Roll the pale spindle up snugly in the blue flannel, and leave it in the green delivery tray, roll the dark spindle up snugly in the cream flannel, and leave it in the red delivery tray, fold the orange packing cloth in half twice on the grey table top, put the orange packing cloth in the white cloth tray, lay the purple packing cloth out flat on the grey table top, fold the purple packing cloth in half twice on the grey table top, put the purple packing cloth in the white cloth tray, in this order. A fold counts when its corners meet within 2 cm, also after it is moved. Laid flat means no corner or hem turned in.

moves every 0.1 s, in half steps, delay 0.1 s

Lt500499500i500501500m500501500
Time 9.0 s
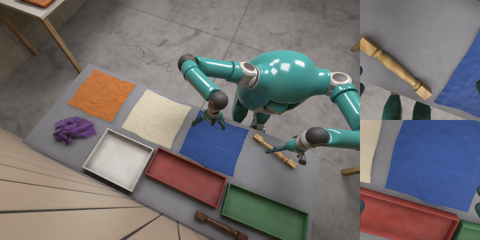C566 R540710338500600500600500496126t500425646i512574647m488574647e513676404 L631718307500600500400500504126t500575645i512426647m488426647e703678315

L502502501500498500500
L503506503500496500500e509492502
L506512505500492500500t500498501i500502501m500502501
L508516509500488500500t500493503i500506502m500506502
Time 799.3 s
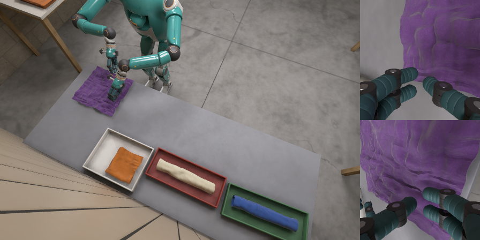C566 R391759457493579439517562577006t500488645i512511647m488511646e335725533 L400759403457575450533564569006t500512646i512489646m488489646e493718461

R568516467510490498500 L478518467
R558520472510492498500 L481520469
R551524475510492498500 L483524473
R538532482 L486528479500500500500
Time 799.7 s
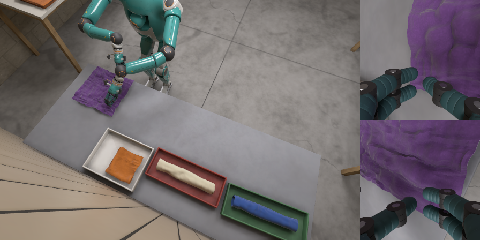C566 R406763451498583444512555582006t500488645i512511647m488511646e347725524 L395763396457575450533564569006t500512646i512489646m488489646e485719462

R526538487 L491530482
R516536493 L494528488
R509528495 L498522493
R506516499 L500512497
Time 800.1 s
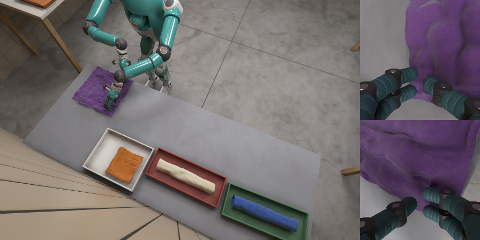C566 R412770447500585447511553584006t500488645i512511647m488511646e353727522 L393769392457576450533564569006t500512646i512489646m488489646e479721464

R502506501
L500500500
hold
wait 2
R500502500
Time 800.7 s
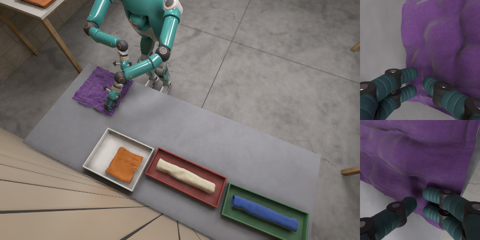C566 R413772447500584446511553584006t500488645i512511647m488511646e353729522 L393770391457575450533564569006t500512646i512489646m488489646e478722464

R500504500 L500502500
R500504500
R501504498 L500504500
R501506498 L500504500
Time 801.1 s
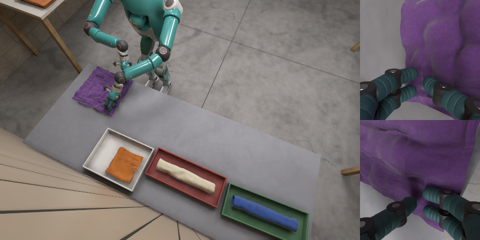C566 R413773447500584446511553584006t500488645i512511647m488511646e353729522 L393771391457575450533564569006t500512646i512489646m488489646e478722464

R500506500e502510504 L500504500
L500504500
R498504499i500501500
Lt500501500
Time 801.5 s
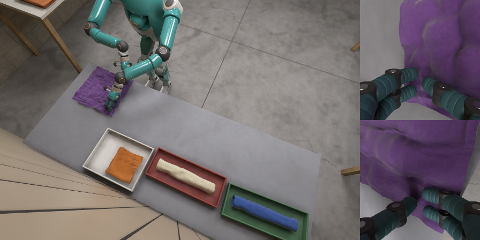C566 R413774447500584446511553584006t500488645i512510646m488511646e354730523 L393771391457575450533564569005t500511645i512489646m488489646e478722464

hold
R500502500 Lt500502500
Ri500503501
hold
Lt500503501
Ri500504502m500501500
R500504500
Ri500505502
Rm500502501 Lt500503502
R500506500
Ri500506502
R500508500i500507503 Lt500504501
Lt500504501
Ri500508503
hold
Ri500509503
Rm500503501
Ri500510503 Lt500504502
Ri500510504m500503502 L498502499
Ri500511504m500504502 L498502496
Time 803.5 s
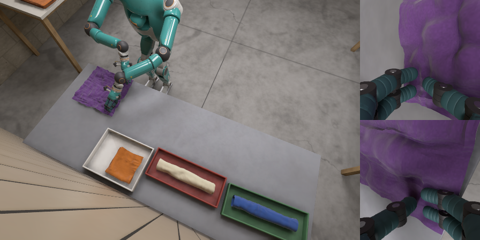C566 R413774447499584446511554584005t500488645i512509646m488510646e354730523 L393771391457575450533564569005t500512645i512489646m488489646e478722464

L498504493
Ri500511504 L496504492t500504501
L496504492
Ri500512504 L496504489
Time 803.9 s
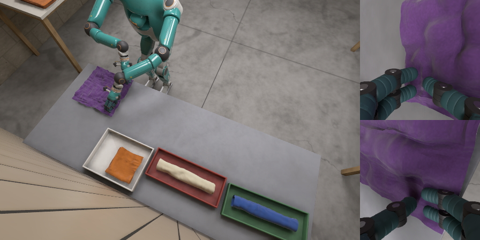C566 R413774447499584446511554584005t500488645i512510646m488511647e354730523 L392771390457575450533564569006t500512645i512489646m488489646e477722464

L496504489
L496504489
Rm500504501 L496504489t500504502
Ri500513503 L496504489
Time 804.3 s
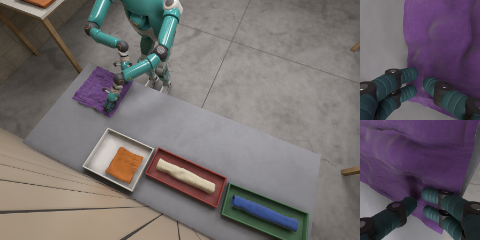C566 R413774447499584446511554584005t500488645i512510646m488511647e354730523 L392771389457576450533564569006t500512645i512489646m488489646e474722465

L496504489
L496506486
Ri500513504 L496506486
L494506488t500503501
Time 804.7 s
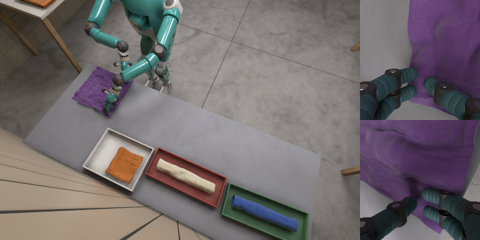C566 R413774447499584446511554584006t500488645i512510646m488511647e354730523 L391771387457576450533564569007t500513646i512489646m488489646e472721465

L497506487
Ri500514504m500504500 L497506487
L498506490t500502501
L498506493t500502501
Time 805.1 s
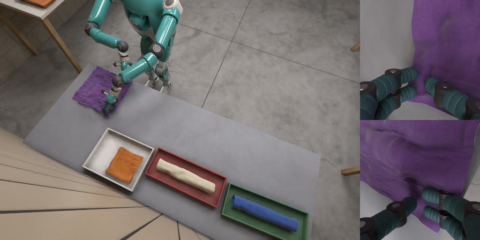C566 R413774447499584446511554584006t500488645i512510646m488511646e354730523 L390771385458576450533564569007t500513646i512489646m488489646e468720466

Rm500503501
Lt500502501
Ri500515505
Rm500502502
R500508503 L500504497t500502501
R497498503 L500494497
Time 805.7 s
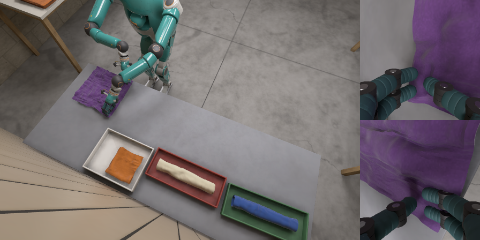C566 R413774447499584446511554583006t500488645i512510647m488512647e354730523 L390771385457576450533564569006t500513646i512489646m488489646e468720466

R493486505i500515504 L500482500
R485472509504498498500m500501500 L502466504t500501500
R480462512m500498499 L503456513t500499499e530478485
R470462515498502499500i500496499 L503458518t500498499
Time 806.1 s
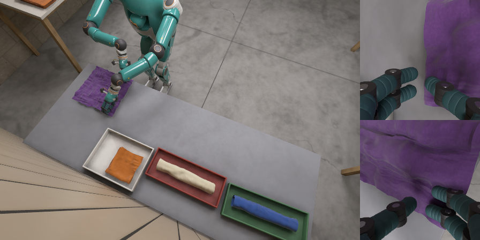C566 R411770448500585448511552585013t500488645i512523650m488513648e352729523 L390766386457575450533564569008t500514646i512489646m488489646e470719465

R459472519498504499500i500489497 L507466523
R448480523497504497500i500488496 L507470529
R440480526496506499500 L508472535
R434484531497506500500 L507476539
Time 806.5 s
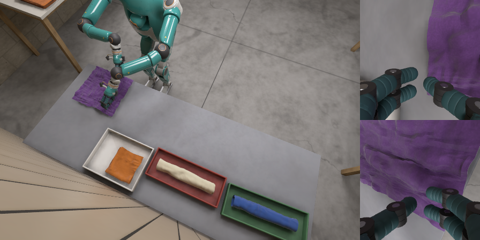C566 R403764452500584446513553583009t500488645i512515648m488512647e344726527 L391759390457575450533564569006t500513645i512489646m488489646e477715462

R430486533498506499500 L507476542500500500500
R427488533498506499500i500499500 L509478546
R427490533496506499500 L507480549
R427490533 L507484549
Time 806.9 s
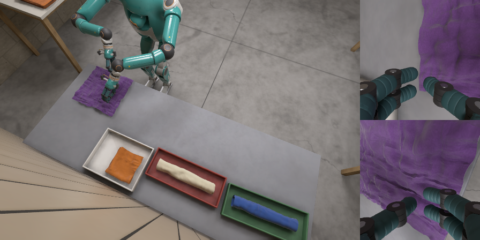C566 R388761459498583444517555582007t500488645i512512646m488512647e331725536 L393754399457575450533565569006t500513645i512489646m488489646e485715461

R428494532497504500500 L505488551
R432494530498506499500 L506492553
R437498527498506499500 L504494552e518494499
R444498522496506499500 L501496552501502498500
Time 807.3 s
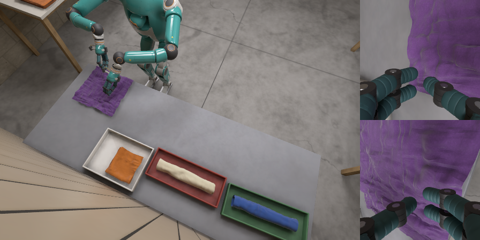C566 R371758467496581442521557579007t500488645i512511647m488512647e321723549 L394751412457575450533565569006t500513645i512489646m488489646e490715461

R447500514496506499500 L499500553503504497500
R445502502496506499500 L495506557503506497500
R439502489497506500500 L490504564501508496500
R434502477498506499500 L485506570502508494500
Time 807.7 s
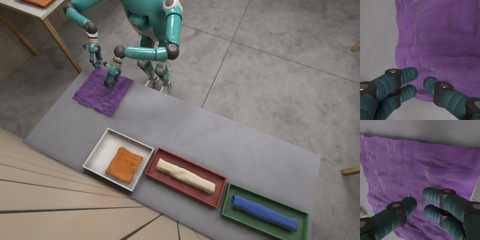C566 R359758469494580440524560576007t500488645i512511647m488512647e315721559 L394751424457576452536564568006t500513645i512489646m488489646e492714461

R431502468497506497500 L481508572502506494500
R430502459496506499500 L477510574503506497500
R432502453496506499500 L472510573503508497500e470502502
R437500447496506499500 L469510570502508494500
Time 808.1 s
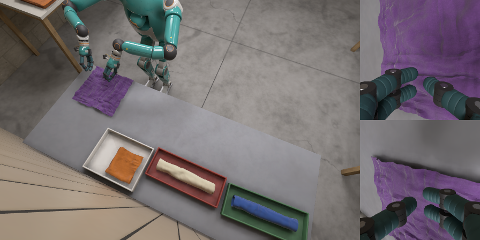C566 R344759461492578438528561574007t500488645i512511647m488512647e313719562 L389752440457578455541561567006t500513645i512489646m488489646e489716461

R444500445496506499500 L466510568502508494500
R453500444496506499500 L464512561503508497500
R463502444497506500500 L462514557503508497500
R474506446497504500500 L460516550502508494500
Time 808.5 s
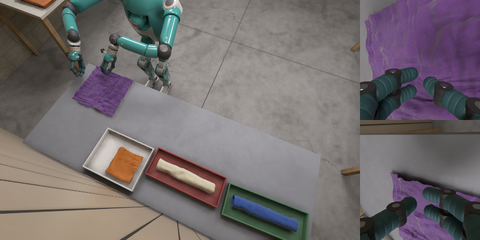C566 R332759449490577437532563571007t500488645i512511647m488512647e315719558 L382755454457580459547559565006t500513645i512489646m488489646e480717462

R484510443 L455518546502508494500
R495518442 L452522544504508495500
R504522441 L453526542503508497500e449504518
R508524442 L454526538501508496500
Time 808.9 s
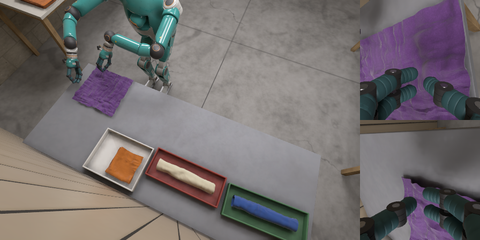C566 R329762437490576436533563570007t500488645i512511647m488512647e320721548 L372759464458583463553555564006t500513645i512489646m488489646e469719465

R510522449 L458522530501506496500
R513518459 L467518522503506497500
R510512472 L477514515
R506506487 L489508507
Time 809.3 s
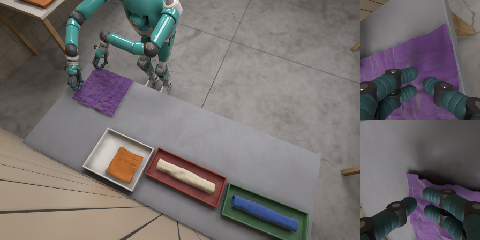C566 R331766428490576436533563570007t500488645i512511647m488512647e328722539 L364763469459584465558553562006t500513645i512489646m488489646e460720469

hold
R500500500
L500500500
hold
R498502499 L499502502
R500504497 L499504502
R500506497 L497508500
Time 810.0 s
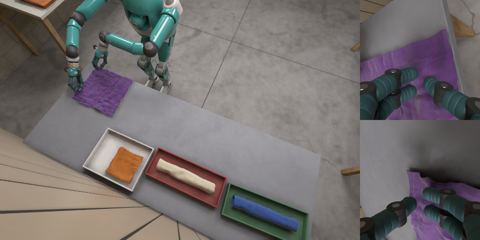C566 R332767426489576436533564570007t500488645i512511647m488512647e330722537 L363764470459584466558553562006t500513645i512489646m488489646e458720470

R498508496 L496510502
R499512494 L496512502
R501514493 L496512502
R499514494 L496514502
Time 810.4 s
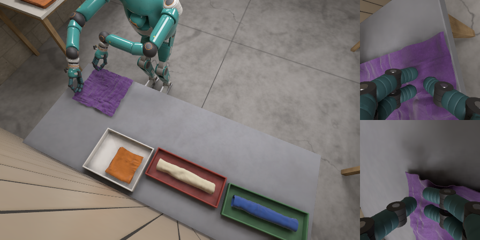C566 R332768425489576436533564570007t500488645i512511647m488512647e331723536 L362766471459584466558553562006t500513645i512489646m488489646e458721471

R499512494 L496514505
R499512494 L496514505500502500500
R499512494 L495514503
R499510494 L495512503
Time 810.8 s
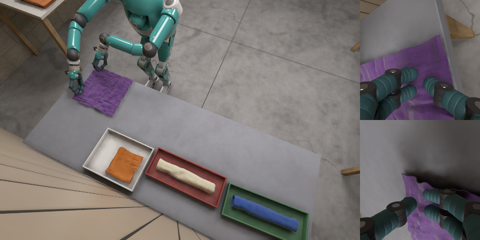C566 R332771424489576436533564570007t500488645i512511647m488512647e332724535 L361770471458584466558553561006t500513645i512489646m488489646e457723472

R499510494 L496510502
R501508496 L499508502
L499506502
R498504499499502502500 L499504502
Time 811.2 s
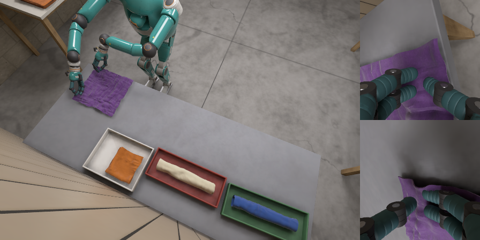C566 R332773422489576436533564570006t500488645i512511646m488512647e334724534 L360772472458584466558553561006t500512645i512489646m488489646e456724473

L500504500503500500500
R500504500500500500500 Lt500501501
Ri500502501 L498502499500500500500t500502501
Ri500503501
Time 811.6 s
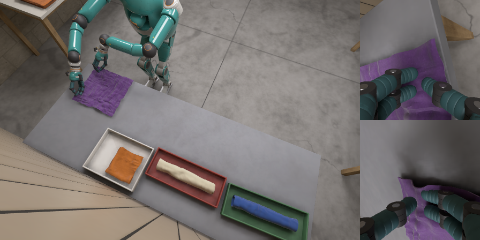C566 R332773422488576436533564569006t500488645i512509646m488512647e334725534 L360772472458585467558553562004t500510645i512489646m488489646e457725473

R498502499 Lt500503501
Ri500504501 Lt500503502
Lt500504502
Ri500504501 L500504500
Ri500505501
Ri500505502 L501506498t500505502
hold
L500506497
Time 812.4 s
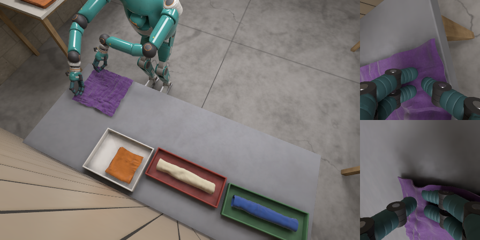C566 R332773422489576436533564569006t500488645i512511647m488512647e334725534 L360772472458584467558553561004t500510645i512489646m488489646e456725473

Lt500506502
hold
Ri500505501 Lt500507502
hold
R498504499
R497504497 Lt500507502
R495504496 Lt500507503
R495504493 Lt500508503
R496504492
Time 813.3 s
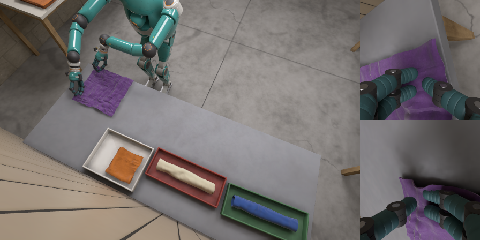C566 R331773422489576436533564569007t500488645i512512646m488512647e334724533 L360772472458584467558553561005t500511645i512489646m488489646e456725473

R495506491
R495506491 Lt500508503
R495504491i500504502
R493504489
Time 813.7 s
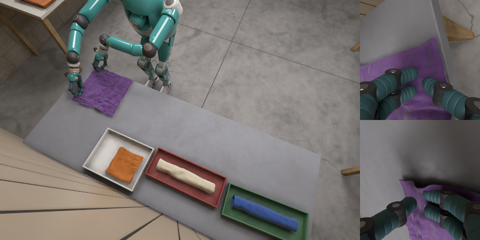C566 R330773420489576436533564569007t500488645i512512646m488512647e336724532 L360772472458584467558553561005t500511645i512489646m488489646e456725473

R493506489 Lt500509503
R495506491i500503501
R495506491
R493506489
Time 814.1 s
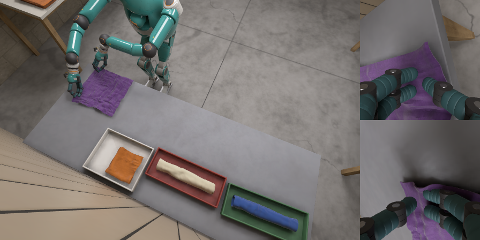C566 R329773419489576436533564569007t500488645i512512647m488512647e338723530 L360772472458584466558553561005t500511645i512489646m488489646e456725473

R493506489
R493506489
R495506491
R493506492i500502501
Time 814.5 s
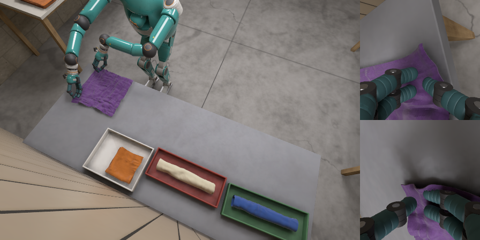C566 R329773417489576436533564569007t500488645i512512647m488512647e340722528 L360772472458584466558553561005t500512645i512489646m488489646e456725473

Lt500509503
hold
R497506497 Lt500510504
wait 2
R497494497i500501501 L500496500
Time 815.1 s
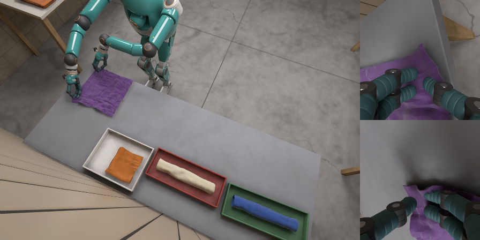C566 R328773416488576436533564569007t500488645i512512647m488512647e341722527 L360772472458584466558554561006t500512646i512489646m488489646e456724473

R497480497 L500484500
R498464499i500500501 L500470500t500508502
R500456503i500498499 L504460498500498500500t500502500e499474492
R504460514501500498500 L515464494502494501500t500494498
